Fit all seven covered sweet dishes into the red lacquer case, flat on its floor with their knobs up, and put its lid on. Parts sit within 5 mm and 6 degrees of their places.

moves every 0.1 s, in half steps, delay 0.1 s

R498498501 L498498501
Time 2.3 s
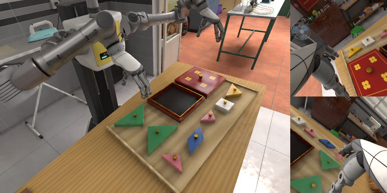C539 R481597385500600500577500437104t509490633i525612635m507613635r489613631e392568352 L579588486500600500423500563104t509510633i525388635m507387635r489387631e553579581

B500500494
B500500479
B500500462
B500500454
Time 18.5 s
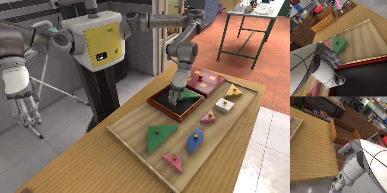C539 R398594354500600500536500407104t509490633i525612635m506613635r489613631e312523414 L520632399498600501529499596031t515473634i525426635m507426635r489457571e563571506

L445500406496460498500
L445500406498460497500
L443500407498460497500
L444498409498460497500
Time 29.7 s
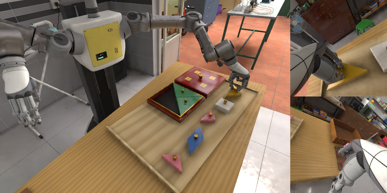C539 R398594354500600500536500407104t509490633i525612635m506613635r489613631e312523414 L612642436500600500415500552008t516465634i526439636m507441636r489457571e566579535

Lt500499500i499502500m500501499
Lt501494499i499502499m500504499
Lr500500497
hold
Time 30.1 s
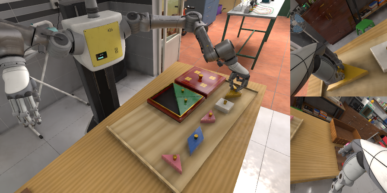C539 R398594354500600500536500407104t509490633i525612635m506613635r489613631e312523414 L612642436500600500415500552006t516464634i526441635m507442636r489457570e566579535

L500494503t500494499i499503499r500500497
L498478501t500495499r500499497
L496458501500502500500t500495499
L482436499500512500500t500495498m500504498r500499498
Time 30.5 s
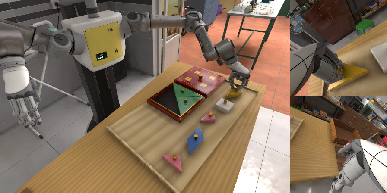C539 R398594354500600500536500407104t509490633i525612635m506613635r489613631e312523414 L612639436500600500415500552006t516463635i526440636m507442636r489456566e566577535

L466424499500522500500
L452436497500532500500t500494498r500499498e498458520
L444462496500538500500t500493498
L442484494498540501500t500493498r500499498
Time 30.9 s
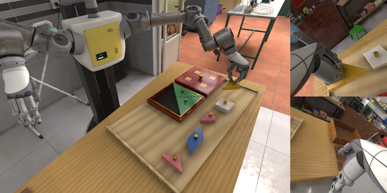C539 R398594354500600500536500407104t509490633i525612635m506613635r489613631e312524414 L603627435501600500427501569006t516463634i525441635m507443635r489455564e566569540

L442494494500540503500t500493498r500500498
L441498496500540503500t500493498
L438498495500540503500t500493498r500500499
L441498496501540502500t500493498
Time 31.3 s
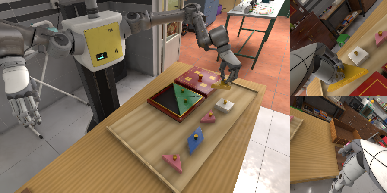C539 R398594354500600500536500407104t509490633i525612635m506613635r489613631e312524414 L590626433501600500453500588005t516463634i525441635m507443635r489454562e565568544

L441498496500542500500t500493498
L439500494498542501500t499493498
L441500496500540503500t499493498
L441498496500540503500t499493498
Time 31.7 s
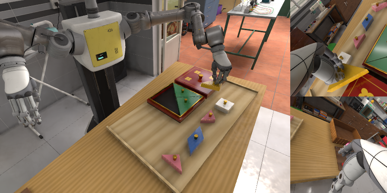C539 R398594354500600500536500407104t509490633i525612635m506613635r489613631e312524414 L579626432501600500477500597005t516463634i525441635m507443635r489454562e565567545

L439498494501540502500t499493498
L439498494501540502500t499493498m499504498e501492489
L439498494501542502500t499493498e502492486
L441498496500542503500t499493498e502498483
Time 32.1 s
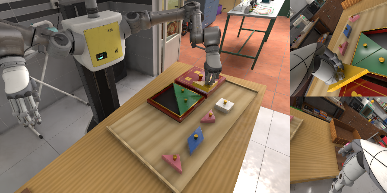C539 R398594354500600500536500407104t509490633i525612635m506613635r489613631e312523414 L567626431501600500506500600005t516463634i525441635m506443635r489454562e565565543

L441498496500540503500t499493498e502502480
L441498496500540500500t499493498e503502478
L441498496500540500500t499493498
L439498494501540502500t499493498
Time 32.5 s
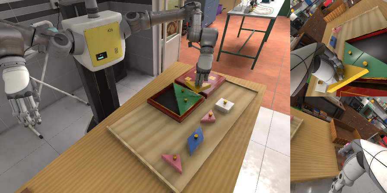C539 R398594354500600500536500407104t509490633i525612635m506613635r489613631e312523414 L553626430501600500538500593005t516463634i525441635m506443635r489454562e566566540

L439498494500540503500t499493498
L442498494501540502500t498493498
L441498496501540502500t498493498
L441496496501540502500t498493498
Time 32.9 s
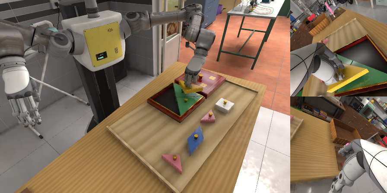C539 R398594354500600500536500407104t509490633i525612635m506613635r489613631e312523414 L543626428500600500560500580005t516463634i525441635m506443635r489454562e566568534

L441498496501540502500t498493499
L442498494500540500500t498493498e500508454
L442498494500540500500t498493498e499508453
L441498496501540502500t498493498e497512451
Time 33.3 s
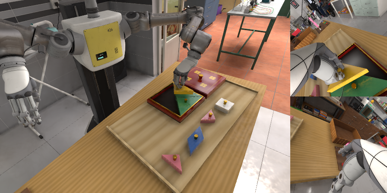C539 R398594354500600500536500407104t509490633i525612635m506613635r489613631e312523414 L530626427500600500580500559005t516463634i525441636m506443635r489454562e566569525

L441498496501540502500t498494498e495510445
Re501504494 L442496494501540502500t497494498
L442496494500540500500t497494498
L444498496498540501500t497493498
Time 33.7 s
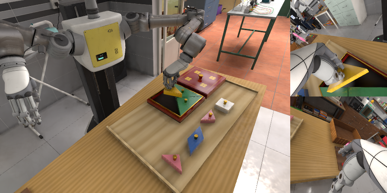C539 R398594354500600500536500407104t509490633i525612635m506613635r489613631e312523414 L518626425500600500594500534005t516463634i525441636m506443635r489454562e565570515

L445506497501538502500t497493498
L452510497501532502500t497493498
L459516496500528500500t497493498
L472522499500520500500t497493498
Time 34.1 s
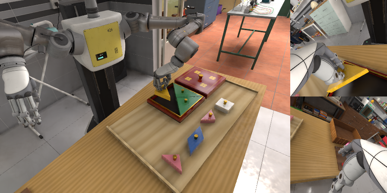C539 R398594354500600500536500407104t509490633i525612635m506613635r489613631e312523414 L508629424500600500600500510005t516463634i525441636m506443635r489454562e563574505

L481522502500512500500t497493498
L492514503t497493498
L497504502t497493498
Lt497493498
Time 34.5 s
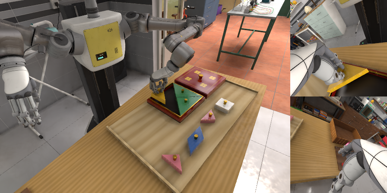C539 R398594354500600500536500407104t509490633i525612635m506613635r489613631e312523414 L505632424500600500600500504005t516463634i525441636m506443635r489454562e562576502

Lt497493498
Lt497493498
L501500502498504501500t497493498
L500502503498506504500t497493498m500503499
L500508503t497493498
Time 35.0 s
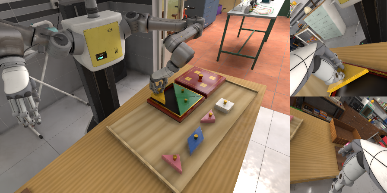C539 R398594354500600500536500407104t509490633i525612635m506613635r489613631e312523414 L505632424498600500600502502005t516463634i525441636m506443635r489454562e562577502

L500514503t497493498
L498520501t497493498
L497524502t497493498
L494524502t497493498
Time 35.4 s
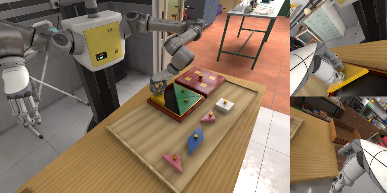C539 R398594354500600500536500407104t509490633i525612635m506613635r489613631e312523414 L505637424498600500600502502005t516463634i525441636m506443635r489454562e562580502

L492520503t497493498
L492514503t497493498m500503498
L495510504t497493498
L497504502t497493498
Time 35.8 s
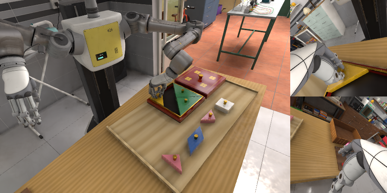C539 R398594354500600500536500407104t509490633i525612635m506613635r489613631e312523414 L504641424498600500600502502005t516463634i525441636m506443635r489454562e561583501

Lt497493498
Lt497493498
Lt497493498
Lt498495499i500502499m500502499
L500500503t499498500i500501500m500501500
Lt500501500i500499500m500499500
hold
Lt500501500i500499500m500499500
Lt500502500i500499500m500499500
Lt499504500i500497500m500496500
Lt499508500i500492500m500490500r500501503
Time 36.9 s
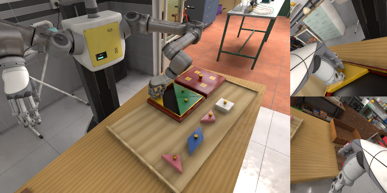C539 R398594354500600500536500407104t509490633i525612635m506613635r489613631e312523414 L504641424498600500600502502011t516465634i526437636m506440635r489454562e561583501

Lt498512500i500489500m500485500r500501505
Lt498514500i500490500r500502507
Lt498512500
Lt499509500r500501504
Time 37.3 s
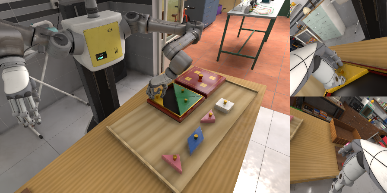C539 R398594354500600500536500407104t509490633i525612635m506613635r489613631e312523414 L504641424498600500600502502037t514480634i526427636m506426635r489457569e561583501

Lt500499500
L500496503t501494500
L500490503t501492500i500499500
L500478503
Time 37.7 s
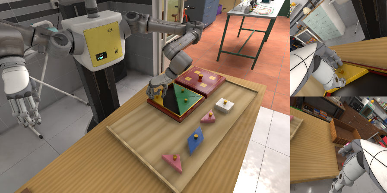C539 R398594354500600500536500407104t509490633i525612635m506613635r489613631e312523414 L504640424498600500600502502033t514475634i526426636m506426635r489457571e561583501

L502468499e502480499
L510462484500492500500e499476493
L521464466500482500500t500499500e496480485
L533476444500474500500e494486479
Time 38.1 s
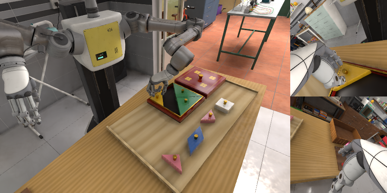C539 R398594354500600500536500407104t509490633i525612635m506613635r489613631e312523414 L507633419498600500599502510031t515473634i526426636m506426635r489457571e561578500

L540488428499468498500
L544496423499464498500
L544498423499462498500
L544500423499462498500
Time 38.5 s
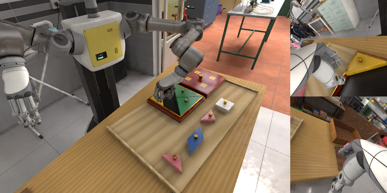C539 R398594354500600500536500407104t509490633i525612635m506613635r489613631e312523414 L514632404498600500595502532031t515473634i526426636m506426635r489457571e559577494

L545500422499464498500e483496462
L545500422499464498500e481492459
L545498422498462497500
L544498423498462497500
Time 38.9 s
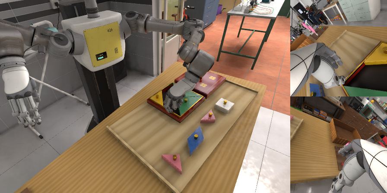C539 R398594354500600500536500407104t509490633i525612635m506613635r489613631e312523414 L525632385499600500581501558031t515473634i526426636m506426635r489457571e555576485

L545498422498462497500
L545498422499462498500
L545500422499464498500e460494440
L544500423498464497500
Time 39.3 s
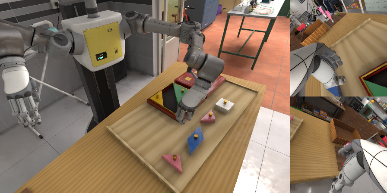C539 R398594354500600500536500407104t509490633i525612635m506613635r489613631e312523414 L534632369498600501564501577031t515473634i526426636m506426635r489457571e548576474

L540502428498466497500
L531514445498474497500
L522518463498482497500
L510514484498490497500
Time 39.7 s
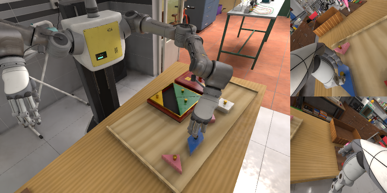C539 R398594354500600500536500407104t509490633i525612635m506613635r489613631e312523414 L540635358499600500550500586031t515473634i526426636m506426635r489457571e540577464

L503504498
hold
hold
L500510503t500499500i500502500m500502500
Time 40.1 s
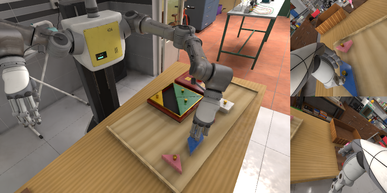C539 R398594354500600500536500407104t509490633i525612635m506613635r489613631e312523414 L540635358500600500549500587031t515473634i526426636m506426635r489457571e540577464

L500522503t501496500i500505500m500505500
L500526503i500505500
L500524503t501496500i500506500m500505500
L500518503t501497500i500506500m500505500
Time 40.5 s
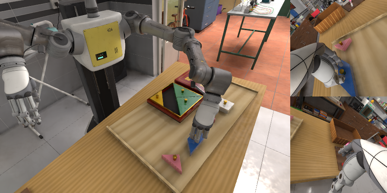C539 R398594354500600500536500407104t509490633i525612635m506613635r489613631e312523414 L540641357500600500549501587022t515469634i526431636m506431635r489457571e539580464

L498512504t500497501i500506500m500505500
Lt500497501i500506500m500505500
Lt501496500i500506500m500505500
Lt501494500i500506500m500505500
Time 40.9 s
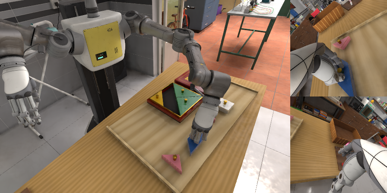C539 R398594354500600500536500407104t509490633i525612635m506613635r489613631e312523414 L540642357500600500549500587011t516465635i526438636m506437636r489457571e539581464

Lt501494500i500506500m500505500
Lt500499500i499501500m500505500
Lt501497499i499504499m500501499
Lt501492497i498505498m500502498r500500499
Lt501490497i499506498r500500497
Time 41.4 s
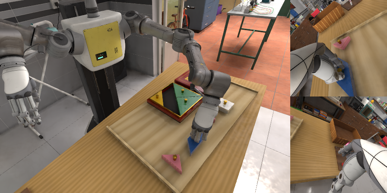C539 R398594354500600500536500407104t509490633i525612635m506613635r489613631e312523414 L540642357500600500549500587006t516463635i526441636m506441635r489457571e539581464

Lt501492498i499505498
Lt501493498r500500497
Lt501493498r500499497
Lt501493498
hold
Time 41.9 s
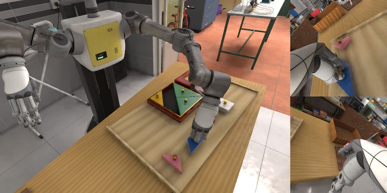C539 R398594354500600500536500407104t509490633i525612635m506613635r489613631e312523414 L540642357500600499549501587005t516463635i526441636m507441635r489456566e539582464

L499496506t501493498r500499498
hold
hold
hold
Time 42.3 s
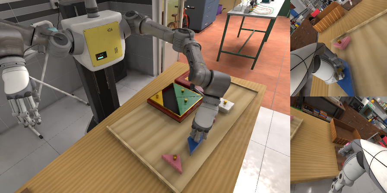C539 R398594354500600500536500407104t509490633i525612635m506613635r489613631e312523414 L540642358500600499549501587005t516462634i526441636m507441635r489455564e539581464

L498478504t500493498
L497458510t500493498
L495434526t500492498e526456523
L491426547t500492498i499506498r500500499
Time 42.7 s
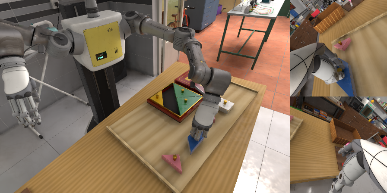C539 R398594354500600501536500407104t509490633i525612635m506613635r489613631e312523414 L540637359500600499549500587005t516462634i526441636m507441635r489455564e543577467

L485436575t500491498
L478460598t500492498m500503499r500499499
L475482614501502502500t500492498i498506498r500499499
L474494617t500492498e550482603
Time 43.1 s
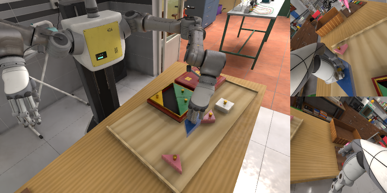C539 R398594354500600501536500407104t509490633i525612635m506613635r489613631e312523414 L536626374501600499549501587004t516462635i527441636m507441635r489454563e556569486

L473500615e541486598
L473500615t500492498m500502499e533484598
L471500616501502504500t500492497e528488597
L473498618t500492497e521488595
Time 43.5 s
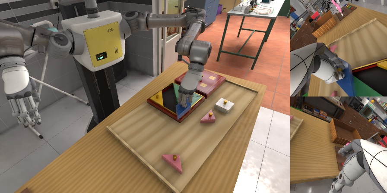C539 R398594354500600501536500407104t509490633i525612635m506613635r489613631e312523414 L530626401500600498550501587005t516462635i527441636m507441635r489454562e563565508

L473500618e516490599
L473500615501502502500e511490598
L475502614e504490593
L475504608e499488590
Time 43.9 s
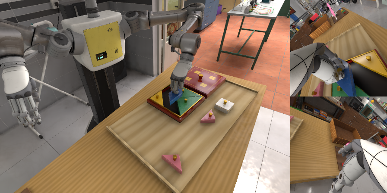C539 R398594354500600501536500407104t509490633i525612635m506613635r489613631e312523414 L525626421500600498551502586005t516462634i526441636m507441635r489454562e566563529

L477512594
L482520578501502502500
L488524553
L492526532
